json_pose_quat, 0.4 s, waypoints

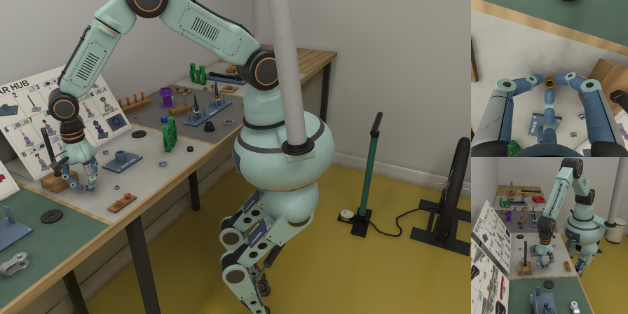R 499 153 822, -1 0 -100, 64 -77 0, 26, tips 0 -21 147, 18 11 146, -18 11 147. Base. Camera 106 1101 1428, -4 -86 -50, -100 7 -4
{"arm": {"position": [0.499, 0.153, 0.822], "rotation": [0.000, -0.940, -0.340, 0.004], "gripper": 0.026, "thumb": [0.000, -0.021, 0.147], "index": [0.018, 0.011, 0.146], "middle": [-0.018, 0.011, 0.147]}, "base": [0.000, 0.000, 0.000]}

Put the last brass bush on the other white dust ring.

{"arm": {"position": [0.499, 0.153, 0.816], "rotation": [0.000, -0.941, -0.340, 0.003], "gripper": 0.020, "thumb": [0.000, -0.016, 0.147], "index": [0.014, 0.009, 0.146], "middle": [-0.014, 0.008, 0.147]}}
